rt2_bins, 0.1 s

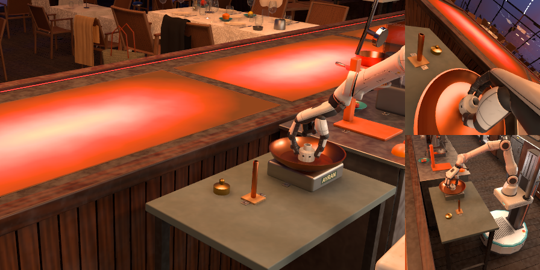R 625 -202 923, 0 1 -100, 98 20 0, 50, tips 21 30 177, 34 101 178, 9 101 178, -14 60 80, -31 59 72. Base. Camera -265 1470 1673, 59 -72 -36, -76 -65 3

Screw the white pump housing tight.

0 128 128 128 128 128 110 190 128 128 128 128 128 128 128 128 128 128 128 128 128 128 128 128 128 128
